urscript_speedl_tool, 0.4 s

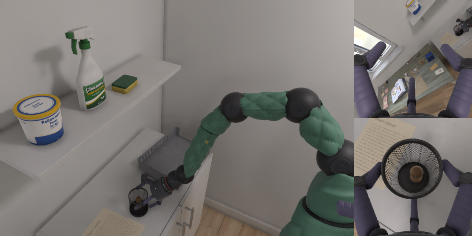R -102 931 677, -73 68 -5, -40 -36 84, 102. L 204 278 167, -81 30 51, 58 28 76, 102. Camera 987, 3 58 81, 100 -6 0

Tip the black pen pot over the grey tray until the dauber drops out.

speedl(in_tool([0.000, 0.000, 0.000, 0.00, 0.00, 0.00]), a=5) # right
rq_move(80) # right
speedl(in_tool([0.000, 0.000, 0.000, 0.00, 0.00, 0.00]), a=5) # left
rq_move(0) # left
